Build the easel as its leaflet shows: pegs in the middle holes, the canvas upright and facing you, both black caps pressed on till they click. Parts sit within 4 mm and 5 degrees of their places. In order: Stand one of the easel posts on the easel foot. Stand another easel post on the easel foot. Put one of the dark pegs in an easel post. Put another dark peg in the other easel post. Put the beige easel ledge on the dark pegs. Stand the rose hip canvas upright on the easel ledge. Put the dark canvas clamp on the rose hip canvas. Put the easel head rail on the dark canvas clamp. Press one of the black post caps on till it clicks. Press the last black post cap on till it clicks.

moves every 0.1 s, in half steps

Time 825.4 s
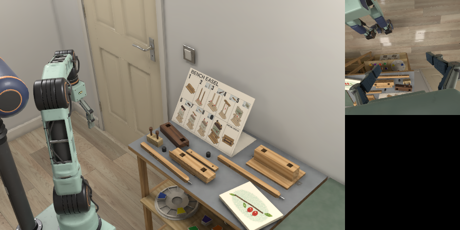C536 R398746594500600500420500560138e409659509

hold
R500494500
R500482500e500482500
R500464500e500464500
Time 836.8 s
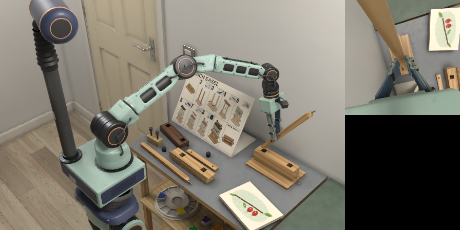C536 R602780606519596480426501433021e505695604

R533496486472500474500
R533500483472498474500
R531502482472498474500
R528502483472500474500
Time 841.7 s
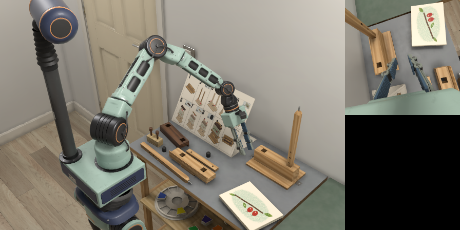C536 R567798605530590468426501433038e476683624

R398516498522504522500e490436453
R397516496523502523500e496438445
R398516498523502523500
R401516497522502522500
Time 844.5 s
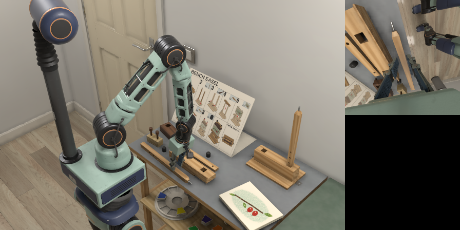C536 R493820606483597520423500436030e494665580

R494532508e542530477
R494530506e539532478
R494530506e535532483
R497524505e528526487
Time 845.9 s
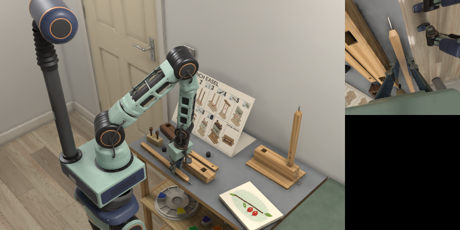C536 R492828608484597520423500436022e504674576

hold
R500488500
R500460500
R503434499498500499500
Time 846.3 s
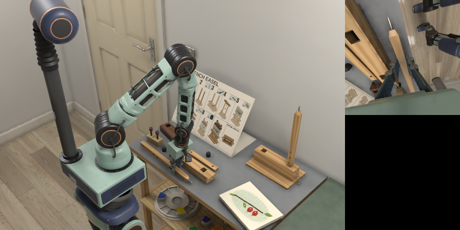C536 R492824608484597520423500436021e500670576

R508420498495500497500
R519410496489500491500
R532406492483500486500
R537400491479500484500
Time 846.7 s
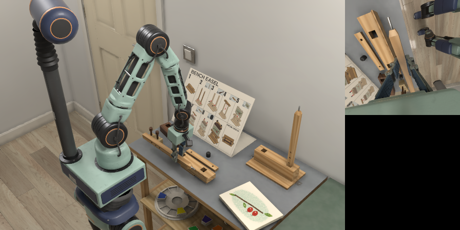C536 R496805606491599513423501436021e476654584

R538400489478500483500
R538402489478500483500
R540400490478500483500
R541402489478500483500
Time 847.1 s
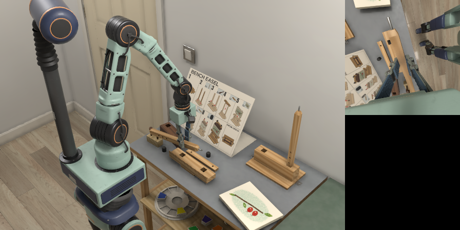C536 R503786605502600499424501435021e453645581

R541402489479498481500
R541402489479500481500
R544402491479500481500
R553404497476500479500
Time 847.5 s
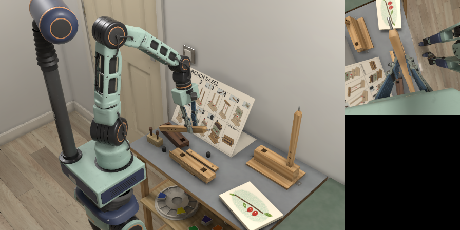C536 R513761602518597482424501435021e445642572

R560412499474500478500
R569424505474500478500
R577434510472498477500
R583450516471498476500
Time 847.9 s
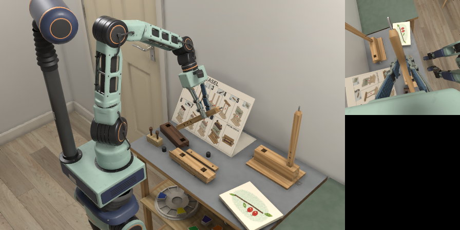C536 R528744602533587463425501434021e446643578

R588464522472500474500e520528590
R596478525472498474500
R597492531473498475500
R599504532473498475500
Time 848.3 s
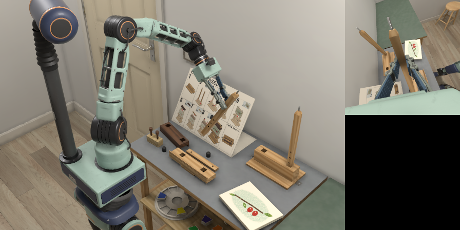C536 R546739607546572448425500434021e453651599

R601512536475496476500
R597516538477496477500
R598516536477496477500
R596518537477496477500
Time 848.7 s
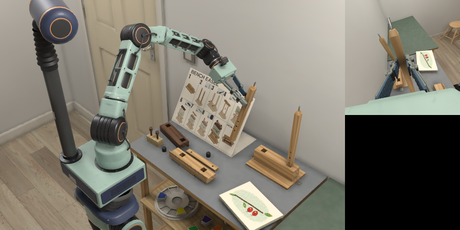C536 R570742616558549435425500434021e463669619

R589518532478498478500
R575514528481496482500
R562512522486496486500
R543508514489498491500
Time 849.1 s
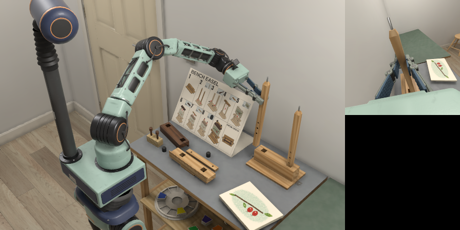C536 R587745622564531429426500433021e474689629

R525504509493498493500
R516502505
R509502504498498499500
R506502502498500499500
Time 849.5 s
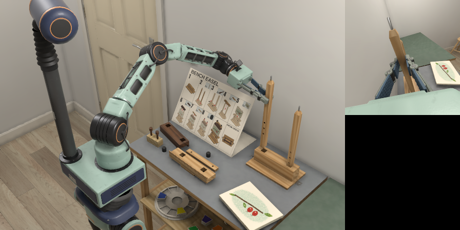C536 R591745624565527429426500432021e476694631

R503500502
hold
hold
hold
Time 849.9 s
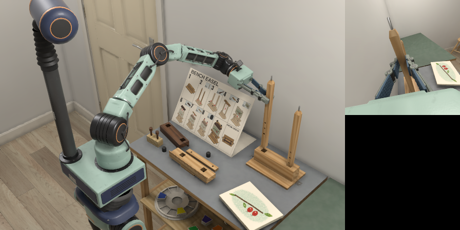C536 R592745624565526429426500433021e477695631

hold
R501512496
R501524491497500501500
R502526494
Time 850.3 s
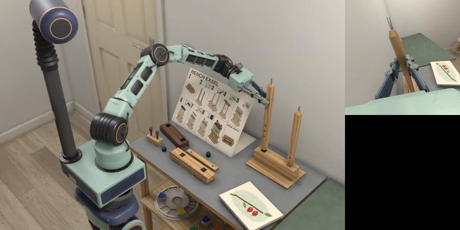C536 R592748623565526429426500433021e477696631

R501522498
R498522499
R498524499
R500534500
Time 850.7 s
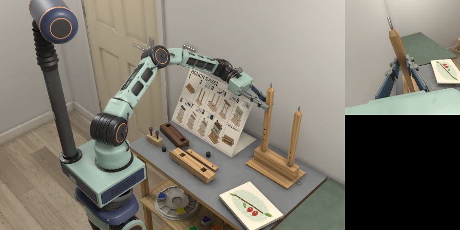C536 R592754623565525429426500433021e478699632

R500546500
R500548500
R500542500
R498532499
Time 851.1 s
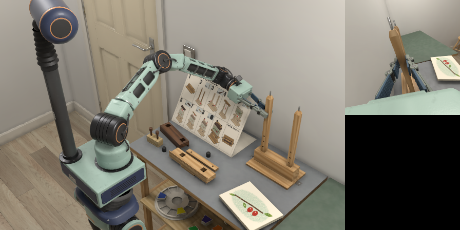C536 R592764623565525428426499433021e479705634

R499520497
R500510500
hold
hold
hold
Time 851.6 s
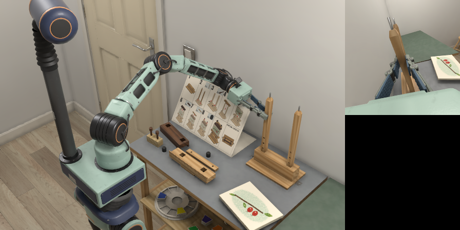C536 R592765623565525428426500433021e480707634

R498506499502500501518
hold
hold
hold
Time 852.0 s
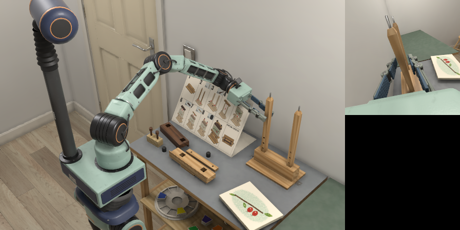C536 R592766623565525429426500432040e479707634

hold
hold
R491496511
R472488532
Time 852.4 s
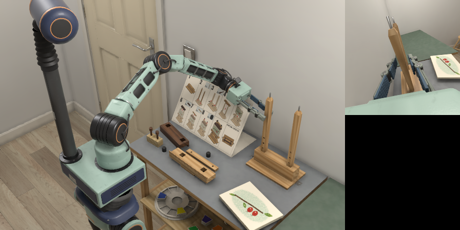C536 R590765624565525429426500433040e479707634

R452488547
R435494551503504502500
R423506547507508504500
R415518542508510506500
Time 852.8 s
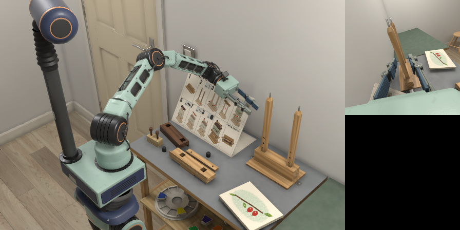C536 R575765635562529428424501435040e472704637

R408526537511512505500e461496515
R406528536511512505500
R409526536510512507500
R409526536512512508500
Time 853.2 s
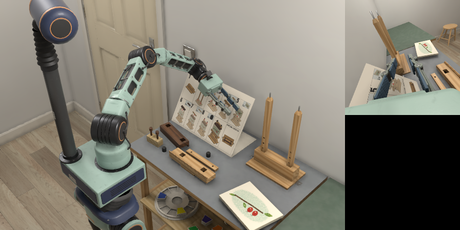C536 R555771643555538426419502441040e464703640

R406528536513512506500
R407526535511512505500
R409526536510512507500
R408528537512512508500
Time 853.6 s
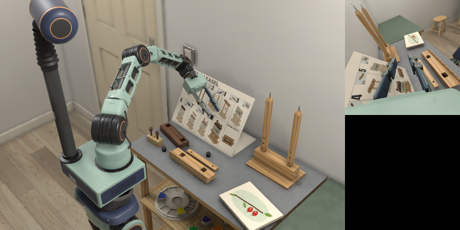C536 R534777651547547425414504448040e457702642

R409528536510512507500
R408526537510512507500
R407528539512514508500
R409528536513512506500
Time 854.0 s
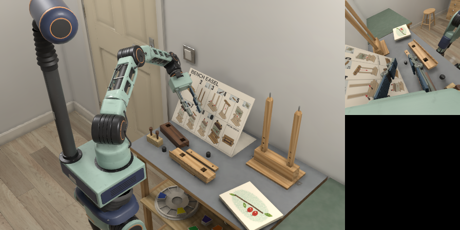C536 R514783660538555426410504457040e452703643

R407528535513512506500
R406526536510512507500
R408526537510512507500
R411528537512512508500
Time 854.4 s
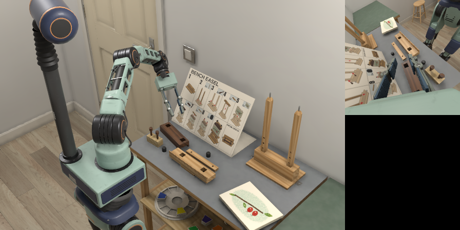C536 R493789668529563428407503465040e447705645

R409526536512512508500
R409526536511512505500
R409526536511512505500
R412526535512510508500
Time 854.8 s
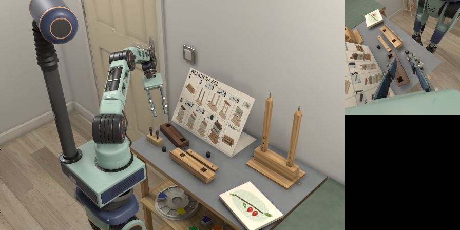C536 R473795676521570432404502473040e442709646

R422526530510510507500
R439526520508508506500e477516506
R458524508507506504500e482504502
R479520496
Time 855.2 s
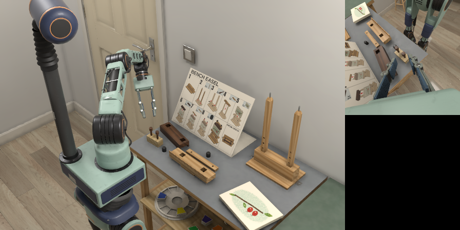C536 R461800680515574434402500478040e437712647

R497516491
R501510491
R502506497
R501502498
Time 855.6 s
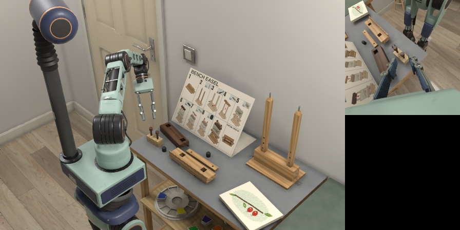C536 R461802678515574435402500478040e437711647

hold
hold
R503514485
R507530471
R507534468
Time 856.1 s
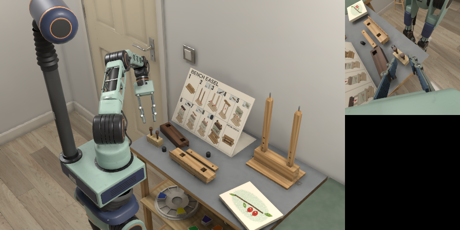C536 R461805675515574435402500478040e437709646

R505534470
R505530474
R506522480
R504514486
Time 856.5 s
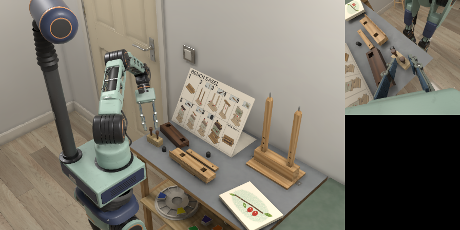C536 R463811670515574434402500478040e437708646

R503508492
hold
hold
R500500500
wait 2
R500500500500500500460
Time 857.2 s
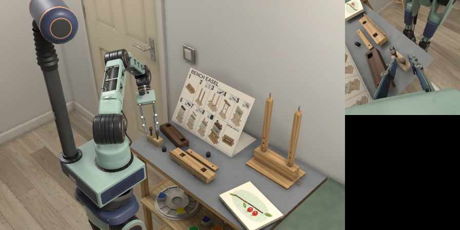C536 R463813668515574435402500478040e437708646

hold
hold
hold
hold
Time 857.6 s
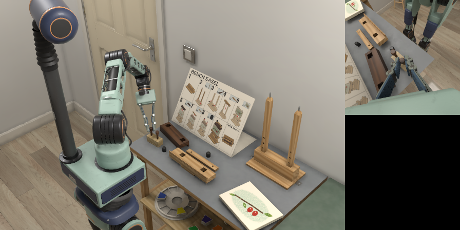C536 R463813668515574435402500478015e437708646

hold
R500484500
R500458500
R500436500
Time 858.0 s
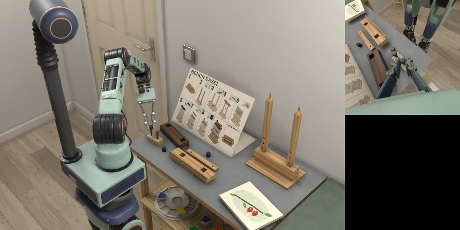C536 R463809668515574435402500478015e437705645

R504426498500502500500
R516422491504504501500
R536424478510508499500
R558436464518514498500
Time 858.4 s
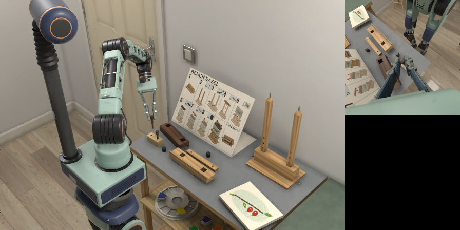C536 R467792666513577438402501481015e438690639

R576460450526518498500
R585480444528520497500
R585490444531522497500e534428438
R586494442531522497500e534438438
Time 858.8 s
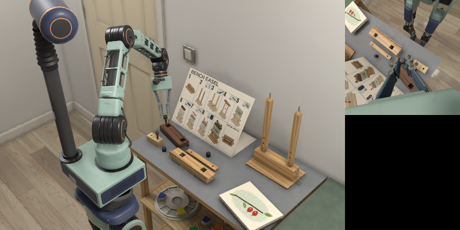C536 R485787654506589455400505497015e446671626

R585496444531520497500
R588498443531520497500
R586498442528520497500
R586498442529520495500
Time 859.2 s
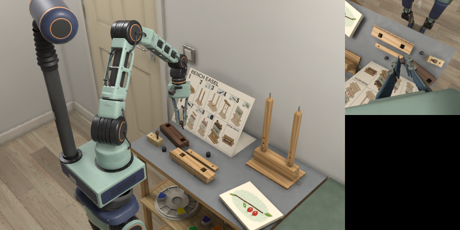C536 R501786643503596473401506512015e455661612

R589498441531520497500
R586500442531522497500
R585502444531522497500
R585502444531520497500
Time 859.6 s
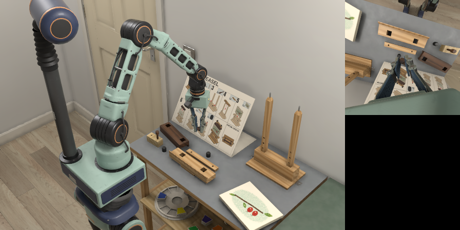C536 R522787629502600499405503531015e466656598

R589504441531520497500
R586508442530520498500e558504442
R586510442531520497500
R587510440531522497500
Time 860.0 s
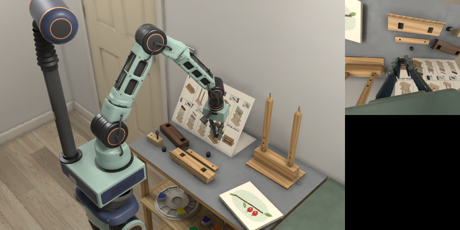C536 R541788616506598521411495545015e480656585

R587512440531522497500
R586516442531520497500
R586518442532520495500
R586520442532522495500
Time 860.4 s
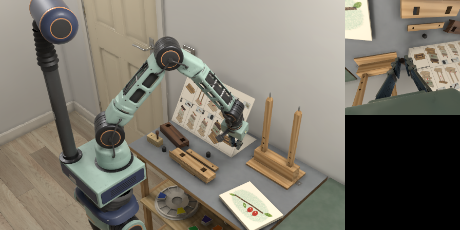C536 R561791603513590542419485557015e494663567

R586522442531522497500
R585524444531520497500e557560425
R585526444532520495500e553568427
R583524447531520497500e546572427
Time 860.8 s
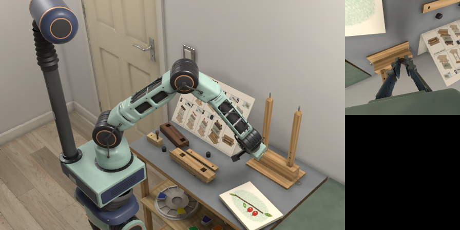C536 R580797590523578559428473564015e507676551

R580524448528520497500e539576430
R570520455527518496500e531570442
R553516468521514497500
R536512478514510497500
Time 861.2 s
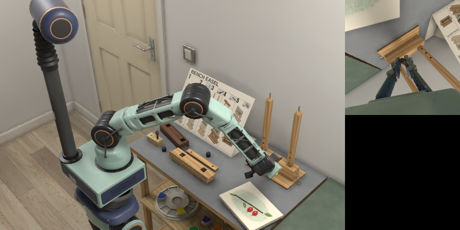C536 R595801579532565569436461567015e514691538

R523508487508506498500
R513504494506504499500
R508504496
R507502497503502499500
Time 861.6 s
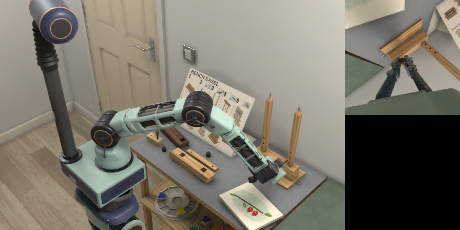C536 R599802577535561571438458567015e515695535

hold
hold
hold
hold
hold
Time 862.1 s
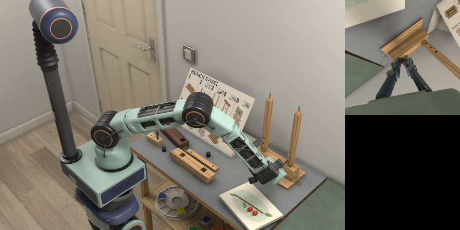C536 R600802577536560571439458567015e515696535

R503500509
R508498517
R509500518
R510500514
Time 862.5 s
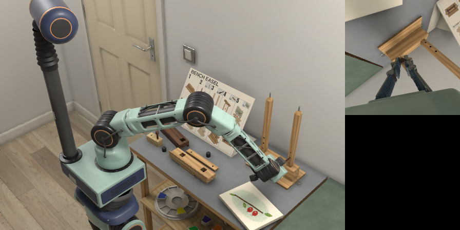C536 R601802580536561571439458567015e516696536

R511500509
R511500509
R513500513
R519500518
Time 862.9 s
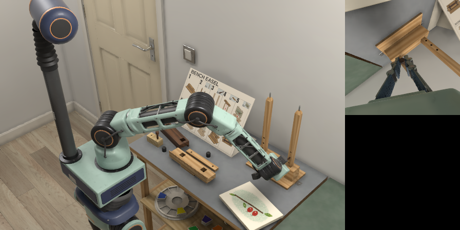C536 R604802583536560571439458567015e517698538

R520500520
R519500518
R514500514
R511500509
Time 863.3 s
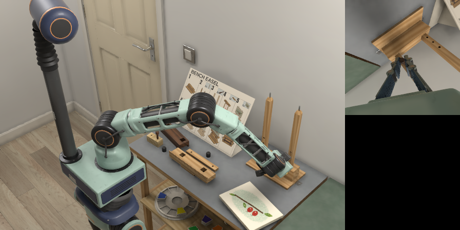C536 R608802586536561571439458567015e519700541

R507500504
hold
R502500501
hold
R502500501500500500525
hold
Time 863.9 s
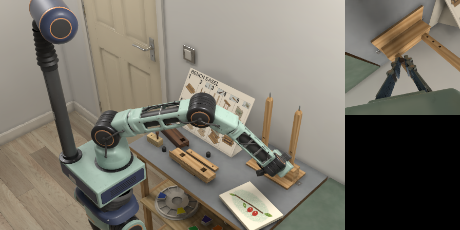C536 R608802586536561571439458567016e519700541

hold
hold
hold
hold
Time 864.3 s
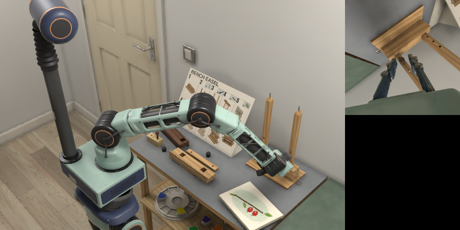C536 R608802587536561571439458567040e519700541

R498496496
R490482479
R478468464499500502500
R458468472496500509500
